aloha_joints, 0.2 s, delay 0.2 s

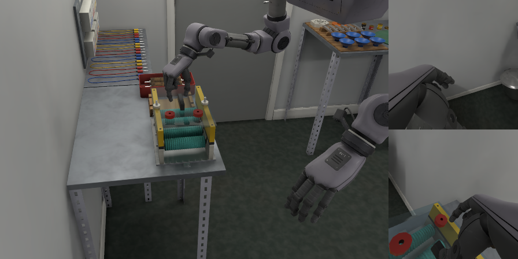R joints -20 7 126 17 -65 -2, 372 -250 212, 5 15 -99, 99 14 7, 34, tips 15 12 124, 23 80 126, 5 43 75, -11 40 66, -27 37 60. L joints -39 64 133 16 -50 52, 355 387 285, 0 0 -100, -100 0 0, 96, tips 15 12 123, 26 -105 124, 5 -106 125, -16 -106 122, -40 -102 103. Torso joints 717. Base. Camera 840 729 836, -39 -71 -58, -88 47 2
[-0.685, 1.110, 2.313, 0.283, -0.870, 0.912, 1.00, 0.015, 0.012, 0.123, 0.026, -0.105, 0.124, 0.005, -0.106, 0.125, -0.016, -0.106, 0.122, -0.040, -0.102, 0.103, -0.355, 0.126, 2.206, 0.290, -1.142, -0.032, 0.36, 0.015, 0.012, 0.124, 0.023, 0.080, 0.126, 0.005, 0.043, 0.075, -0.011, 0.040, 0.066, -0.027, 0.037, 0.060, 0.717, 0.000, 0.000, 0.000]

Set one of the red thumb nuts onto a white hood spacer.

[-0.684, 1.108, 2.313, 0.284, -0.871, 0.911, 1.00, 0.015, 0.012, 0.123, 0.026, -0.105, 0.124, 0.005, -0.106, 0.125, -0.016, -0.106, 0.122, -0.040, -0.102, 0.103, -0.283, 0.163, 2.164, 0.425, -1.211, -0.223, 0.31, 0.015, 0.014, 0.124, 0.023, 0.078, 0.125, 0.005, 0.043, 0.074, -0.011, 0.040, 0.066, -0.027, 0.037, 0.059, 0.717, 0.000, 0.000, 0.000]
